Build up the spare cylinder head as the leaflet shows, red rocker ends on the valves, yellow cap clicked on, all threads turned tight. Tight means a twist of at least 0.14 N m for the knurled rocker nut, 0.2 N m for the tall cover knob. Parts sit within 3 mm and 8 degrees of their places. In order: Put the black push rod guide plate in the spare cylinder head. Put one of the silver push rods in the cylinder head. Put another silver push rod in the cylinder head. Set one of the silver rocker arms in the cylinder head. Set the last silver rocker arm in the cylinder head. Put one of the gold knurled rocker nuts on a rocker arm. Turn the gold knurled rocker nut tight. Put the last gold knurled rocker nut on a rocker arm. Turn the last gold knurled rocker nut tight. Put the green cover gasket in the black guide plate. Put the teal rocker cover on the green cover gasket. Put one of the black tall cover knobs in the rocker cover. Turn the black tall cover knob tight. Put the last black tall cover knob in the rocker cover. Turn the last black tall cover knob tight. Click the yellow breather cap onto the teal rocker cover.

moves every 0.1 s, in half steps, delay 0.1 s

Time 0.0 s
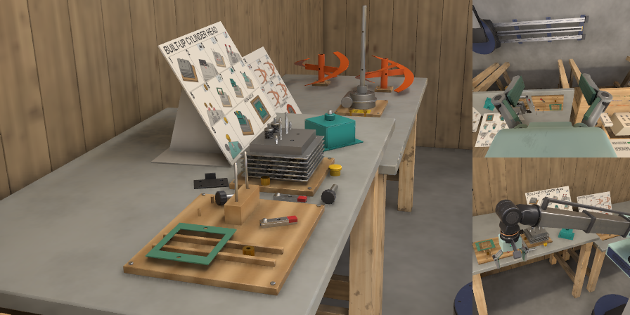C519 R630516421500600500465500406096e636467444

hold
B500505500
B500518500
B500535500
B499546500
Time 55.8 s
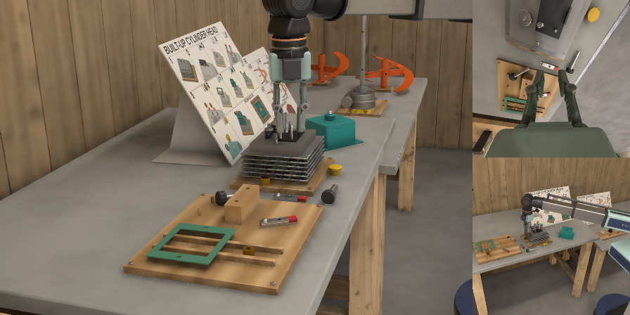C519 R525581528500600500599500487026e545526540

R477542379500616500500
R477544379500616500500
R479548381500614500500
R479550387500610500500
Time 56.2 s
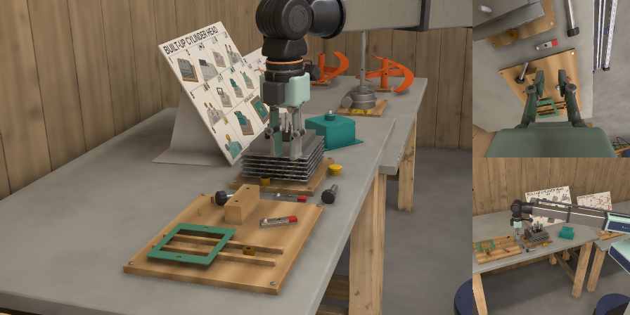C519 R522587509500600500573500432026e540532522

R482550401500596500500
R484550421500580500500
R490542445500554500500
R493530466498534500500
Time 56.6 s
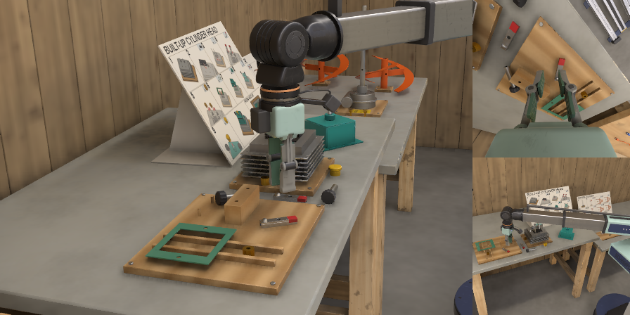C519 R519595494500600501531501405026e537539509

R497518484
R498510494
hold
hold
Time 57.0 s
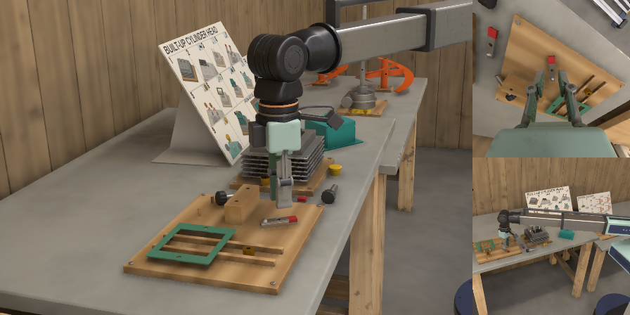C519 R518598491500600500521500402026e537541508

hold
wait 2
R498504500
R498510498
R496522498500502500500
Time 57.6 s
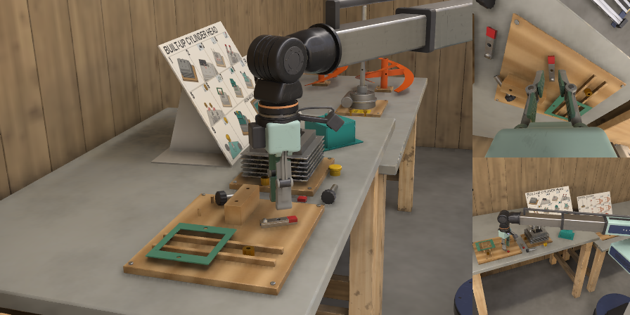C519 R518599491500600500521500402026e537542508

R494530496
R496536498
R496536498
R498530500
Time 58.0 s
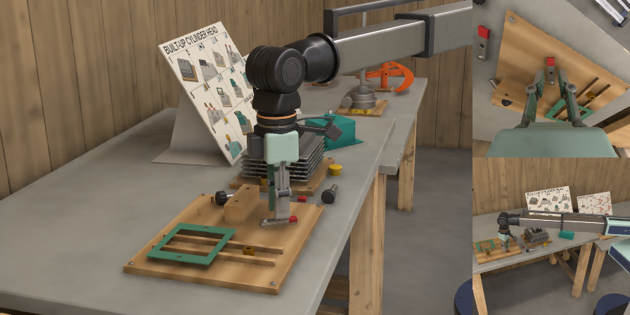C519 R517604491500600500520500402026e536546507

R498522500
R500514500
hold
hold
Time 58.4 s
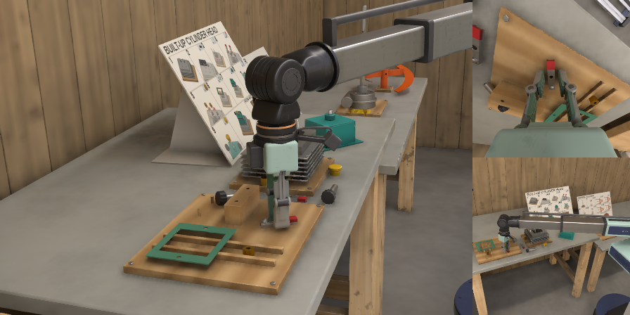C519 R517607491500600500520500402026e536549507

R500500500500500500474
R500500500
hold
hold
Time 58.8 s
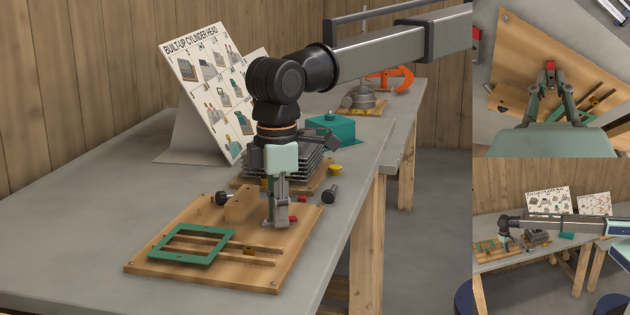C519 R517607491500600500520500402012e536549507

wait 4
R500492502500498500500
R501482508500492500500
R504466522500478500500
R505452540500460500500
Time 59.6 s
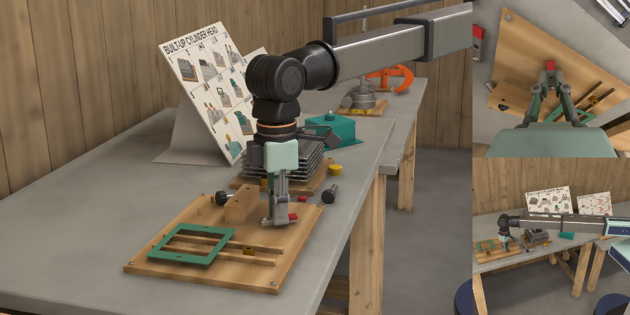C519 R517605492500600500524500403012e536547508

R509440562500436500500
R510434579500418500500
R513434593500402500500
R514438601502394500500
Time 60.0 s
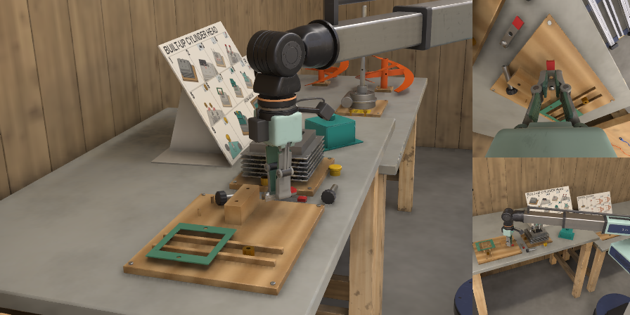C519 R518596501500600500553500415012e537541515

R512442605502390500500
R514444607500388500500
R514446607500388500500
R514446607500388500500
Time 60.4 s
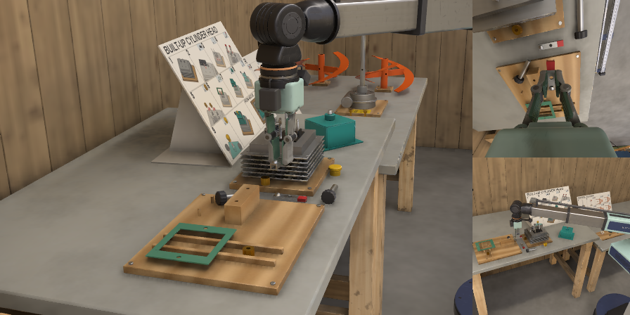C519 R521586519500600500594500466012e540530534

R514444607500388500500
R512446607502388500500
R512446607502388500500
R514446607502388500500
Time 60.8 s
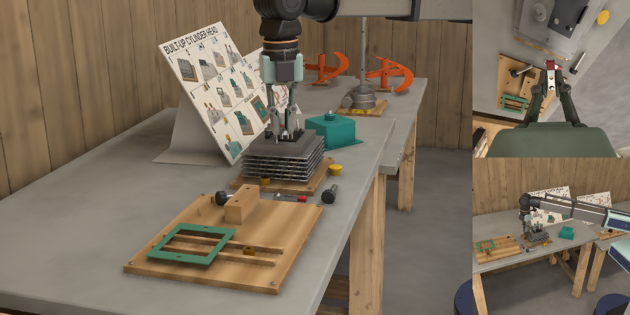C519 R522577536500600500597500525012e543523549

R514450607500388500500
R514456605500388500500
R514470599500394500500
R511488589500406500500
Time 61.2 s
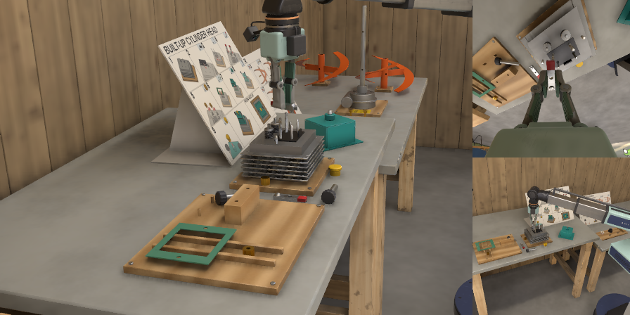C519 R525570552500600500566500575012e546517564

R509506571502424500500
R506520552502446500500
R504524530502466500500
R501522516
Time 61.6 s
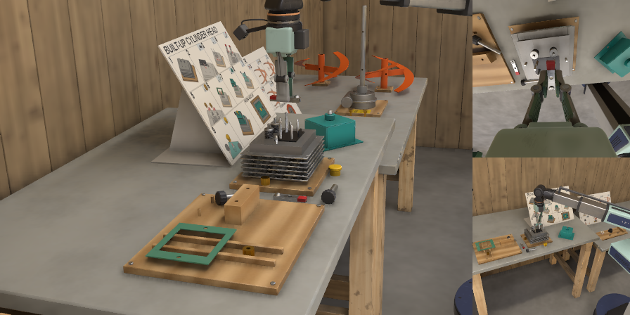C519 R526572562500600501536499593012e548518573

hold
hold
hold
hold
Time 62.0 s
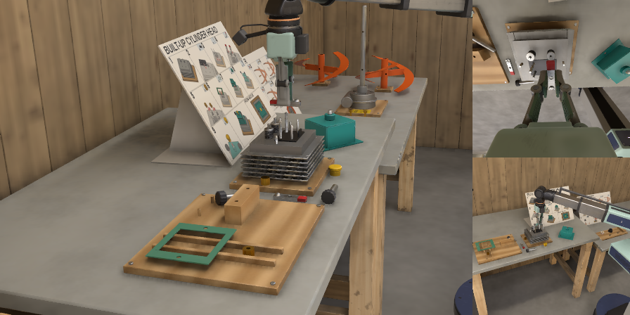C519 R526574563500600501533499594012e548520573

hold
R502504500
R502508500498500500500
R502514500
R500520500
R500524500
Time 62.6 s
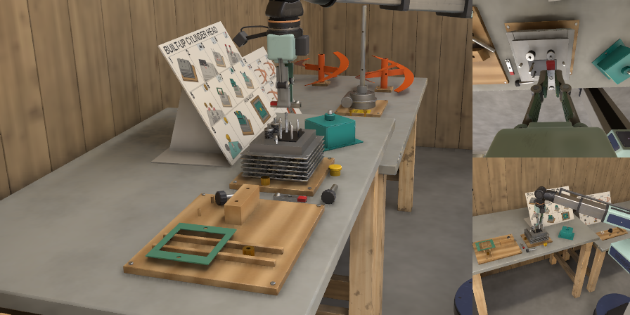C519 R526575563500600500533500594012e548522574

R500526500
R500524500
R500524500
R500522500
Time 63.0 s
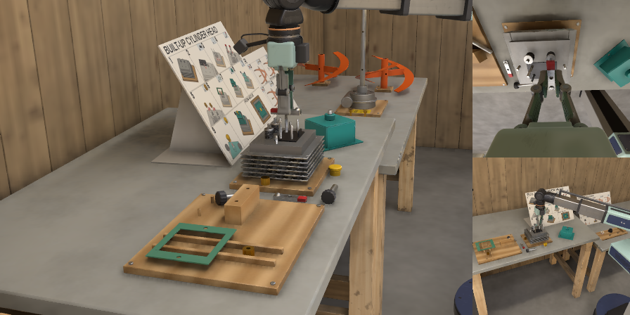C519 R526579563500600500533500594012e548525574

R502520500
R502514500
R500510500
R500504500
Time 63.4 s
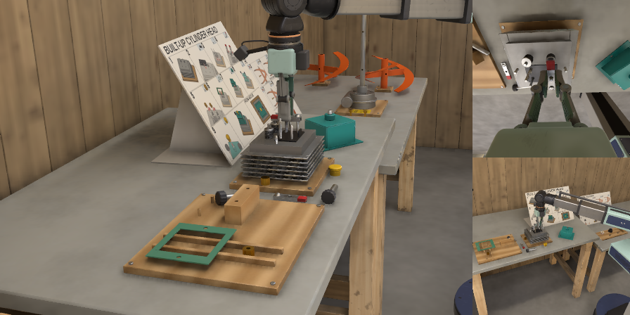C519 R526582563500600500533500594012e548527574

hold
hold
R500502500500500500510
hold
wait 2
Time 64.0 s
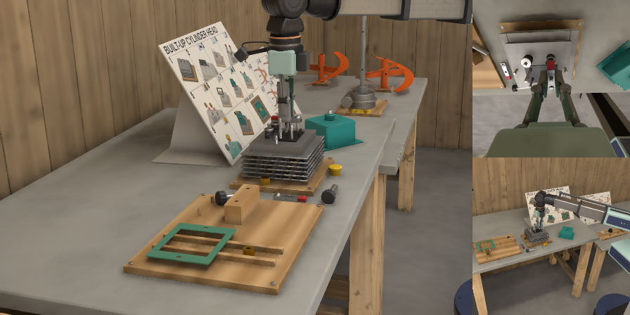C519 R526582563500600500533500594013e549527574

hold
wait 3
R500492500
R500484498
R499466492
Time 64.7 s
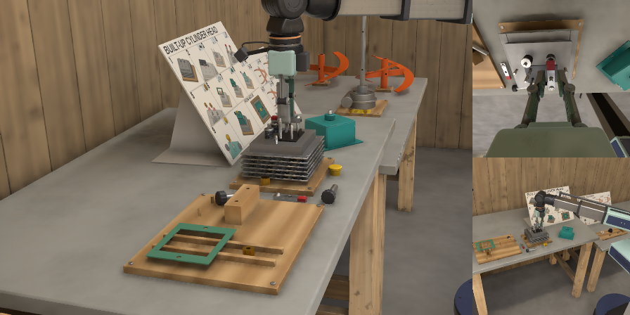C519 R526582563500600500533500594022e548527574

R499454482
R499450458
R499454432500500500497
R497472402
